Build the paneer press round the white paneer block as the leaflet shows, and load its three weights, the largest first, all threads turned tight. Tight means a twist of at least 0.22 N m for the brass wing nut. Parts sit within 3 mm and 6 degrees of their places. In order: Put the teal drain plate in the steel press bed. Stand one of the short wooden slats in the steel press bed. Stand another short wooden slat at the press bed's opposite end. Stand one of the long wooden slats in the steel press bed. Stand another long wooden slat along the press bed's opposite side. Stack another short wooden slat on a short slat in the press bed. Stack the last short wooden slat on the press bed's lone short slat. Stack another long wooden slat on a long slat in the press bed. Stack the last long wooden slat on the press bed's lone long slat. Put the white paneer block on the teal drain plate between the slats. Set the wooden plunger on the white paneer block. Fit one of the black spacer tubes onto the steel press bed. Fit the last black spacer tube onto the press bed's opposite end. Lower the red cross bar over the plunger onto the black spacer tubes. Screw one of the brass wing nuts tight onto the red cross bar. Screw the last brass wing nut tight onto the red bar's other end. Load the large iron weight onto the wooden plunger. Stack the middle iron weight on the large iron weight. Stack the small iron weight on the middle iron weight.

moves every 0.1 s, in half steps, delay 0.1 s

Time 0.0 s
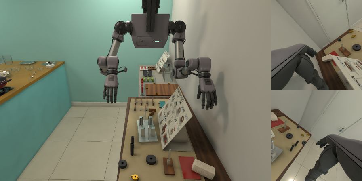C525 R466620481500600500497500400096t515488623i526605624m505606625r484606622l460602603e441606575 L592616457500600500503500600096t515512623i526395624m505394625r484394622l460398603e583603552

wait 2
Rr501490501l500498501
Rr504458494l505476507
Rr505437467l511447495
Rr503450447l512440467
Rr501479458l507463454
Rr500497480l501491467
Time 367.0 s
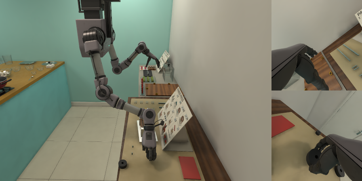C525 R521683428500600500497500400051t515513625i523580626m505580625r488543556l472540551e449614486 L540616639500600500400500505096t515512623i526395624m505394625r484394622l460398603e456621634

R499422523500486503500
R499418542500474500500
R498426565500462500500
R497440582500452500500
R497450590501446501500
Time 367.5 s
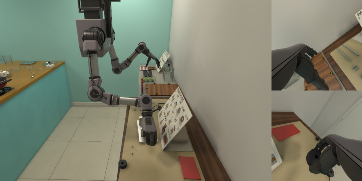C525 R520665438500600499519499402051t515513625i523580626m505580625r488543556l472540551e437615484 L540616639500600500400500505096t515512623i526395624m505394625r484394622l460398603e456621634

R498454595501444501500
R498456595500444500500
R498456595501444499500
R497456596501442499500
R498456595500442500500
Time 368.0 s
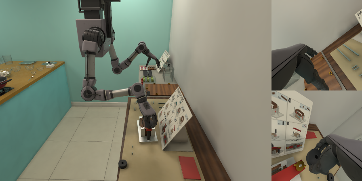C525 R519652465500600499567499426051t515513625i523579626m505580625r488543556l472540551e422618493 L540616639500600500400500505096t515512623i526395624m505394625r484394622l460398603e456621634

R497456596500444500500
R497454596503444500500
R498456595503444500500
R500462588500448500500
R499474578501454499500
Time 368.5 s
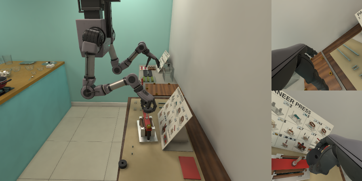C525 R519642487501600498593499463051t515513625i523579626m505580625r488543556l472540551e420621505 L540616639500600500400500505096t515512623i526395624m505394625r484394622l460398603e456621634

R500498550503470500500
R501518518
R501520504
hold
hold
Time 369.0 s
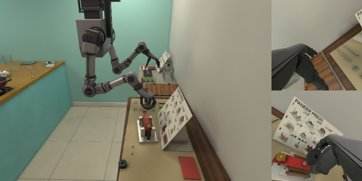C525 R518643496501600499598499479051t515513625i523579626m505580625r488543556l472540551e420622515 L540616639500600500400500505096t515512623i526395624m505394625r484394622l460398603e456621634

hold
R499502501
R499506501500498497500
R500508500
R501506499
R503506500
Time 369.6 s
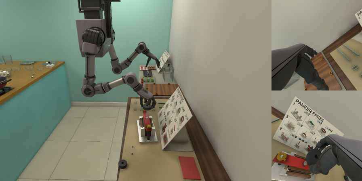C525 R518645496502600500598498480051t515513625i523579626m505580625r488543556l472540551e418622514 L540616639500600500400500505096t515512623i526395624m505394625r484394622l460398603e456621634

R499508501
hold
R500500500
hold
hold
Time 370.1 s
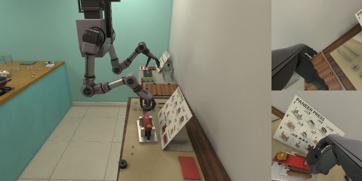C525 R518646496502600500598498480051t515513625i523579626m505580625r488543556l472540551e418622515 L540616639500600500400500505096t515512623i526395624m505394625r484394622l460398603e456621634

R500516500
R500536500
R499554499
R499560499500502500500
R500552500
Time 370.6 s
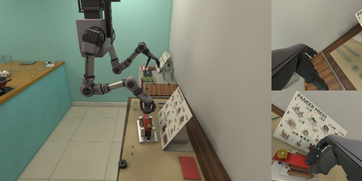C525 R518653496502600500598498480051t515513625i523579626m505580625r488543556l472540551e416621515 L540616639500600500400500505096t515512623i526395624m505394625r484394622l460398603e456621634

R500540500
R500522500
hold
hold
hold
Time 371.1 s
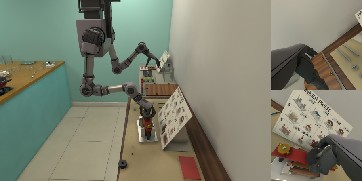C525 R518662496502600500598498479051t515513625i523579626m505580625r488543556l472540551e414621516 L540616639500600500400500505096t515512623i526395624m505394625r484394622l460398603e456621634

hold
R501502499
R500504497
R500502497
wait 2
Rt500508499i500496499m500496499
Rt501500500i500500501m500499500
Rt500499500i500501500m500501500
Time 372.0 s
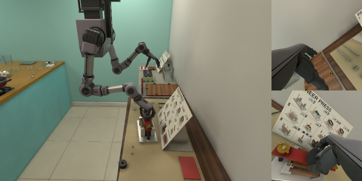C525 R518663496502600500598498479052t515513625i523580625m505580625r488543556l472540551e414621516 L540616639500600500400500505096t515512623i526395624m505394625r484394622l460398603e456621634

R500494500
R500482500t499500500i500501500m500501500
R500468500t500499500i500501500m500501500
R500452500t500495500i500505500m500505500
R500442500t500493500i501507500m500507500r500498505l500499504
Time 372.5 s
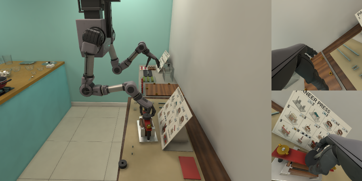C525 R518658495502600500598498479056t515511625i524582626m505582626r488543556l472540551e415621515 L540616639500600500400500505096t515512623i526395624m505394625r484394622l460398603e456621634

R501438499r500499505
R500440494r500500506l500499504
R497458473500496503500t500499500r500499505l500499504
R492480450500492503500r500499505l500499504
R487508425500490500500r500499503l500499503
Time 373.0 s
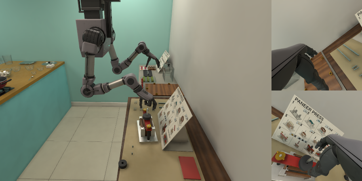C525 R518645492501600499598499481069t515504625i524588626m505589626r489541564l473538557e416620503 L540616639500600500400500505096t515512623i526395624m505394625r484394622l460398603e456621634

R485532413500490500500
R482542407501488501500
R482544407503488500500
R475544403501488499500
R471546407500488500500
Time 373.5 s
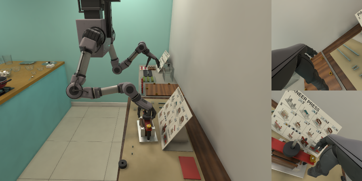C525 R514654469500600500600500491069t515504625i524589626m505589626r489540566l473538559e407599464 L540616639500600500400500505096t515512623i526395624m505394625r484394622l460398603e456621634

R465546412500486500500
R462546415500486500500
R456544415500486500500
R452546416500486500500
R449544422499486499500
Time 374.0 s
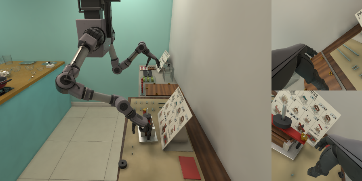C525 R504665446500600500600500504069t515504625i524589626m505589626r489540566l473538559e406581449 L540616639500600500400500505096t515512623i526395624m505394625r484394622l460398603e456621634

R445546423500486500500
R443544427499488501500
R444542432499488501500
R440542436500488503500
R445536444501488501500
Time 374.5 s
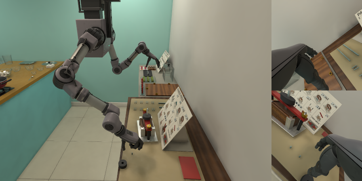C525 R490676428500600500599500515069t515504625i524589626m505589626r489540566l473538559e409575444 L540616639500600500400500505096t515512623i526395624m505394625r484394622l460398603e456621634

R455528457500490500500
R466520469500492500500
R482510484
hold
R500500500500498500500
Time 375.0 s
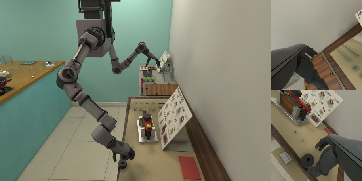C525 R480683418500600500597500522069t515504625i524589626m505589626r489540566l473538559e413576444 L540616639500600500400500505096t515512623i526395624m505394625r484394622l460398603e456621634

hold
R500500500
Ri500501500m500499500
R497510506i500502500
R495522513t500506500i500498500m500496499
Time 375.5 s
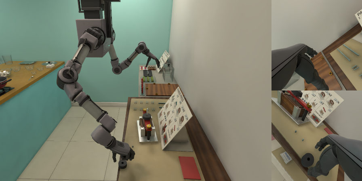C525 R480683418500600500597500523069t515504625i524589626m505588626r489540566l473538559e413576444 L540616639500600500400500505096t515512623i526395624m505394625r484394622l460398603e456621634

R495534513t500501500i500499500m500499500
R497540508t500502500m500498500
R500538503500502500500t500499499i500499499m500502500
R500532500t500499500m500501500
R500518500t500499500
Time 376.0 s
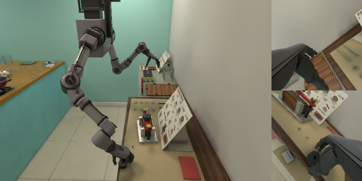C525 R479692420500600500597500523065t515507624i524587625m505587625r489540566l473538559e414585449 L540616639500600500400500505096t515512623i526395624m505394625r484394622l460398603e456621634

R500508500
hold
hold
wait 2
Rt500502500i500496501m500497500
Rt500506500i499492501m500494500
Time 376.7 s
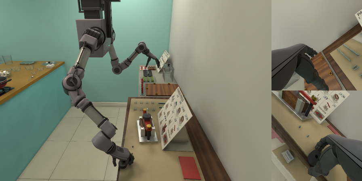C525 R479693420500600500597500523066t515506624i524587625m505587625r489540566l473538559e415588451 L540616639500600500400500505096t515512623i526395624m505394625r484394622l460398603e456621634

Rt500509500i499490500m500491500
Rt500511500i499489500m500490500
Rt500511500i500495500m500495500
Rt500503500i500496500m500495500
Rm500498500
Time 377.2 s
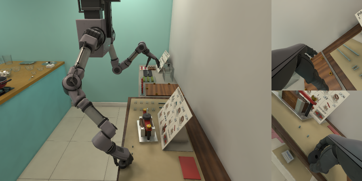C525 R480693420500600500597500523043t515517625i523575626m505576626r489540566l473538559e415588451 L540616639500600500400500505096t515512623i526395624m505394625r484394622l460398603e456621634

Rt501511498i499492498m500493498r500500499l500500499
Rt502523494i499487497m500489496r500500497l500500497
Rt502527493i499486497m500487496
R500492500t502524494m500489497r500500497l500500498
R500476500i499486497m500487497r500500497l500500498
R500464497t502522495m500488497l500500498
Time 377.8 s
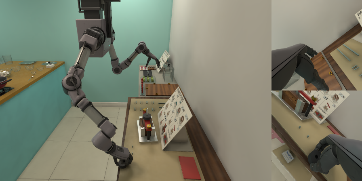C525 R479692420500600500597500522040t515519624i523573625m505574625r489540561l473538556e414586450 L540616639500600500400500505096t515512623i526395624m505394625r484394622l460398603e456621634

R500458497t502520496i499488498m500489497r500500497l500500498
R500466500t502519496i499489498m500490497l500501498
R501482501t502517497i499490499m500491498r500501497l500501498
Rt502515497i499491498m500492498l500501498
Rt502514497m500493498r500501498
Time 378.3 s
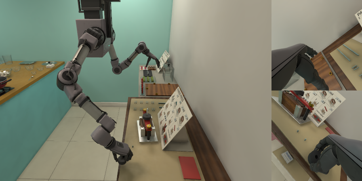C525 R479685420500600500597500523040t515518624i523573626m505574625r488541557l473539552e412578446 L540616639500600500400500505096t515512623i526395624m505394625r484394622l460398603e456621634

Rt501513498i499492498r500501499l500501499
R503494503m500494498r500501499
R509486519500498500500t501516497i499492499m500493498r500501499l500501499
R519474537t501518497i499491499
R531462559500498500500
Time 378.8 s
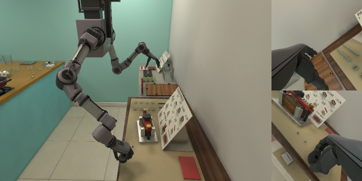C525 R481684423500600500597500523041t515518624i523573626m505574625r488543556l472540551e411577445 L540616639500600500400500505096t515512623i526395624m505394625r484394622l460398603e456621634

R539454573500498500500t502517497
R544448585501496499500t502515497i499492498
R547446588t502514497
R548444589501498499500t501513498m500494498
R548444589501498499500t501515497
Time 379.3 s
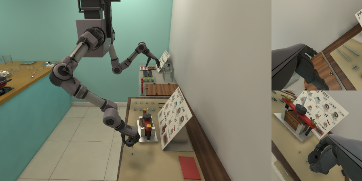C525 R492670445500600500597500526041t515518624i523573626m505574625r488543555l472540551e406571444 L540616639500600500400500505096t515512623i526395624m505394625r484394622l460398603e456621634

R547444588t501517497m500493498
R544446585499498499500i499491498
R544444585499496499500
R545444586501496499500
R547444585501496499500
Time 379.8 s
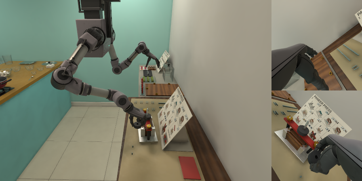C525 R504655468500600500596500528040t514518624i523573625m505574625r488543555l472540551e404580449 L540616639500600500400500505096t515512623i526395624m505394625r484394622l460398603e456621634

R545446586
R544446585500496500500
R545446586
R544450582
R536466568500498500500
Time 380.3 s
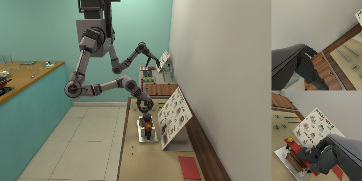C525 R514643488501600500595499530040t514518624i523573625m505574625r488543555l472540551e410603467 L540616639500600500400500505096t515512623i526395624m505394625r484394622l460398603e456621634

R524498543
R511520517
R500516503
R500504500
hold
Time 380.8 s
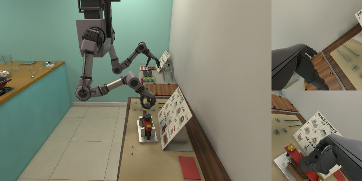C525 R518643496501600500595499531040t514518624i523573625m505574625r488543555l472540551e418616488 L540616639500600500400500505096t515512623i526395624m505394625r484394622l460398603e456621634

R500500500
R500502500
R499506499
R499508499501498499500
R501508499
R503506500
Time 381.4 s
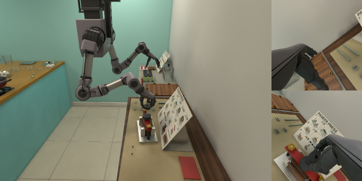C525 R518645496501600500595499532040t514518624i523573625m505574625r488543555l472540551e417616487 L540616639500600500400500505096t515512623i526395624m505394625r484394622l460398603e456621634

R501508501
R500508500
hold
hold
R500498500
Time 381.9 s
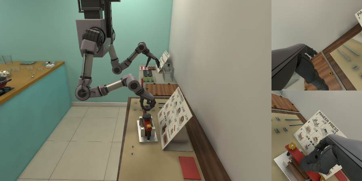C525 R518647496501600501595499532040t514518624i523573625m505574625r488543555l472540551e416616488 L540616639500600500400500505096t515512623i526395624m505394625r484394622l460398603e456621634

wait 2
R500510500
R500524500
R500538500500502500500
R500542500t503518497m500492498
R500538500
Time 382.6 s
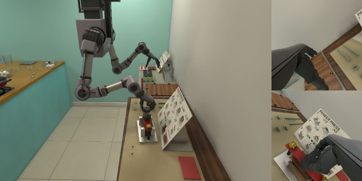C525 R518653496501600501595499531040t514518624i523573625m505574625r488543555l472540551e416617492 L540616639500600500400500505096t515512623i526395624m505394625r484394622l460398603e456621634

R500528500
R500514500t501517497
hold
hold
hold
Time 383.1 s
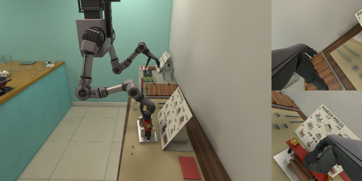C525 R518658496501600501595499531040t515518624i523573625m505574625r488543555l472540551e415617494 L540616639500600500400500505096t515512623i526395624m505394625r484394622l460398603e456621634

R500502500499500501500
R500504500t501516497m500493498
hold
hold
hold
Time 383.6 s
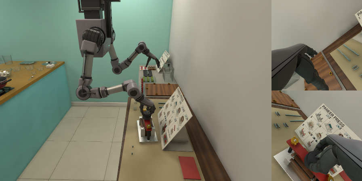C525 R518658496501600500595499531040t515518624i523573625m505574625r488543555l472540551e415618494 L540616639500600500400500505096t515512623i526395624m505394625r484394622l460398603e456621634

Rt501508499i500496499m500496499
Rt501500500i500499500m500499500
Rt500499500i500501500m500501500
R500494500
R500480500t499500500i500501500m500501500
R500464500t500499500i500501500m500501500
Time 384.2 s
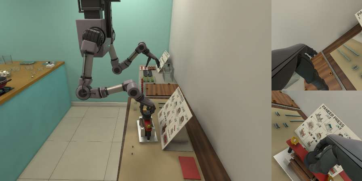C525 R518657496501600500595499531044t515516624i523574625m505575625r488543555l472540551e415618494 L540616639500600500400500505096t515512623i526395624m505394625r484394622l460398603e456621634

R501448499t500496500i500505500m500505500r500500501
R502442496501502501500t500493500i501509500m500508500r500498505l500499504
R501450480501508501500t500496500r500497506
R501468458500514500500t500498500r500498507l500499504
R501498431500524500500r500500505l500499504
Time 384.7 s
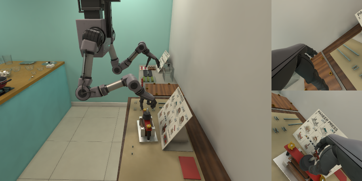C525 R518646494500600500596499529057t515510624i524582626m505583625r489541560l473539554e417615487 L540616639500600500400500505096t515512623i526395624m505394625r484394622l460398603e456621634

R500524409500532500500r500500504l500499504
R501538398500536500500l500499503
R501542395500536500500l500499502
R502540397500536500500
R502540397499536499500
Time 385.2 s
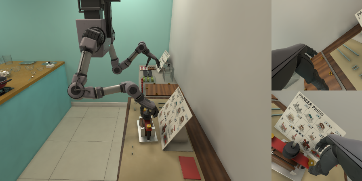C525 R519651472500600501600500502058t515510624i524583625m505583625r489540566l473538559e413604468 L540616639500600500400500505096t515512623i526395624m505394625r484394622l460398603e456621634

R502540397497536500500
R501542395497536500500
R503540401499536499500
R502536411500532500500
R502528429499526501500
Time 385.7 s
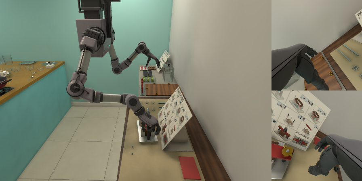C525 R520662443500600501594500467058t515510624i524583625m505583625r489540566l473537559e417599461 L540616639500600500400500505096t515512623i526395624m505394625r484394622l460398603e456621634

R500518453497516500500
R499512476499510499500
hold
hold
hold
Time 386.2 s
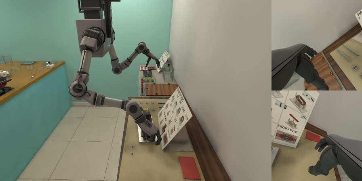C525 R520665434500600500590500457058t515510624i524583625m505583625r489540566l473537559e419600462 L540616639500600500400500505096t515512623i526395624m505394625r484394622l460398603e456621634

hold
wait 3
R499502501
hold
hold
hold
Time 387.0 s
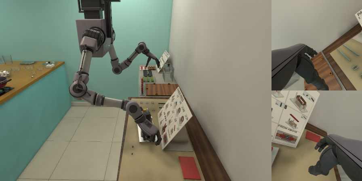C525 R520665434501600500590500457058t515510624i524583625m505583625r489540566l473537559e419600462 L540616639500600500400500505096t515512623i526395624m505394625r484394622l460398603e456621634

B501496500
B505485500
B510469499
B513457499
R503496494 B514452499
B512458500
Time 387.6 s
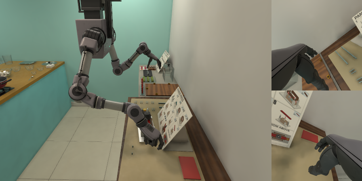C525 R522666423501600500590499457058t515510624i524583625m505583625r489540566l473537559e421600451 L543616628500600500400500505096t515512623i526395624m505394625r484394622l460398603e459621623

B508471500
hold
hold
hold
hold
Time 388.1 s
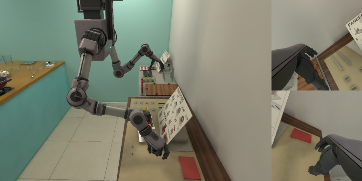C525 R525665410500600500590500457058t515510624i524583625m505583625r489540566l473537559e425600438 L546616615500600500400500505096t515512623i526395624m505394625r484394622l460398603e462621609

R500498497
hold
hold
hold
R500508486500504500500t500502500i500498500m500498500
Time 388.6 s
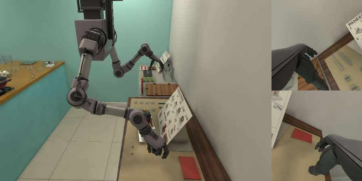C525 R525665410500600500590500457058t515510624i524583625m505583625r489540566l473537559e424600438 L546616615500600500400500505096t515512623i526395624m505394625r484394622l460398603e462621610

R501518469500510500500t500504500
R502530449500518500500t501509499i500496499m500496499r500500498l500501498
R501538434500524500500t500501500i500499500m500499500r500500501l500501500
R503544421500528500500r500500501l500500501
R503546418500528500500
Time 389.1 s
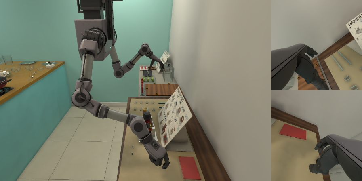C525 R526673397500600501582500443052t515514624i524581625m505581625r489540566l473538559e432603440 L546616615500600500400500505096t515512623i526395624m505394625r484394622l460398603e462621610

R501546419499528501500
R501540428497526500500
R502530446497520500500
R501522463497512500500
R501510480499506501500
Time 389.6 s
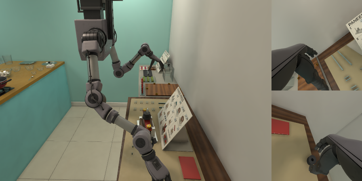C525 R526683380500600501569500428053t515513624i524581625m505581625r489540566l473537560e448605443 L546616615500600500400500505096t515512623i526395624m505394625r484394622l460398603e462621610

R499504493
hold
hold
R500512500499500499500
R501526499
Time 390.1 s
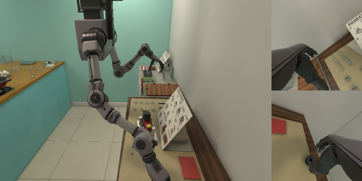C525 R526684379500600500569500427053t515513624i524581625m505581625r489540566l473537560e449605444 L546616615500600500400500505096t515512623i526395624m505394625r484394622l460398603e462621610

R500538500
R501538499
R500534500
R500526500
R500514500
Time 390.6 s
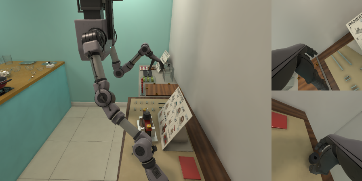C525 R526693379500600500569500427053t515513624i524581625m505581625r489540566l473537560e459605447 L546616615500600500400500505096t515512623i526395624m505394625r484394622l460398603e462621610

hold
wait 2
Rt500503500i500497500m500496500
Rt500507500i499493500m500493500
Rt500510500i499490500m500490500
Rt500511500i499489500m500490500
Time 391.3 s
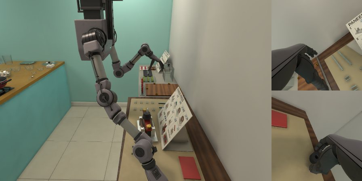C525 R526693379500600500569500427044t515517625i523576626m505576625r489540566l473537560e460605448 L546616615500600500400500505096t515512623i526395624m505394625r484394622l460398603e462621610

Rt500509500i500495500m500495500
Rt500499500i500495500m500495500
Rt501506498i500496499m500496498r500500499l500500499
Rt502515496i499492498m500493497r500500497l500500497
Rt502524493i499490497m500491496
